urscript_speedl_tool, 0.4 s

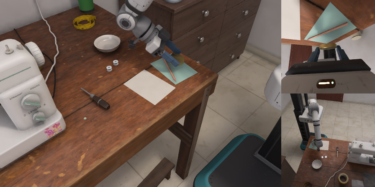R 116 525 697, 74 66 -12, 20 -3 98, 58. Camera 1351, -2 71 70, 100 3 0

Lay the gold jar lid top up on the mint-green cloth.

speedl(in_tool([0.030, -0.016, 0.084, -0.01, -0.20, -0.11]), a=5)
rq_move(144)
